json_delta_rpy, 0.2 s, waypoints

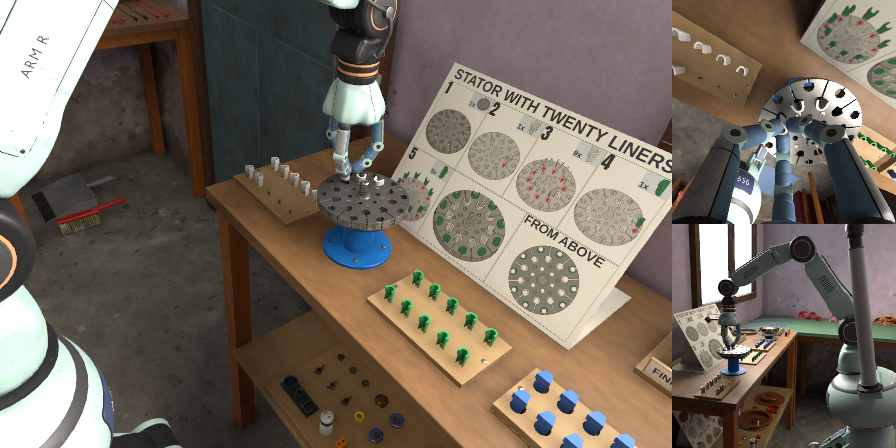R 486 51 142, 1 0 -100, 4 -100 0, 6, tips 0 -10 146, 10 5 146, -11 5 146. Base. Camera 16 -510 568, 50 62 -60, 81 -59 7

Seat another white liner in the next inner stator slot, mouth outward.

{"arm": {"position": {"x": -0.6, "y": -0.9, "z": -2.2}, "grip": 0.00, "thumb": {"thumb_x": 0.0, "thumb_y": 0.6, "thumb_z": -0.5}, "index": {"index_x": -3.5, "index_y": -1.2, "index_z": -1.8}, "middle": {"middle_x": 3.7, "middle_y": -1.0, "middle_z": -1.8}}, "base": {"forward": -0.1, "left": 0.2, "turn_left": 0.0}}
